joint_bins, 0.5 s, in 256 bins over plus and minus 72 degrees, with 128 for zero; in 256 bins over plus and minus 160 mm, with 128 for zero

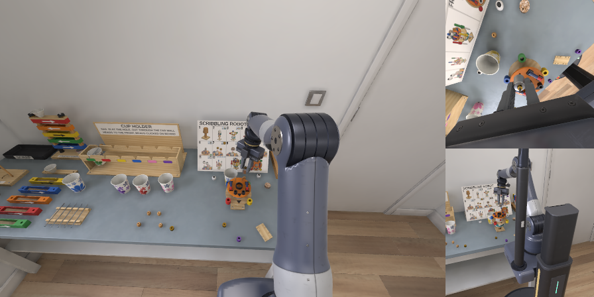R joints -6 42 68 8 78 43, 553 79 972, -15 12 -98, -64 -77 0, 22. Torso joints 493. Base. Camera 26 157 1528, 76 3 -65, 5 -100 0

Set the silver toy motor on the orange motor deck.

122 121 148 129 115 131 0 128 128 128 128
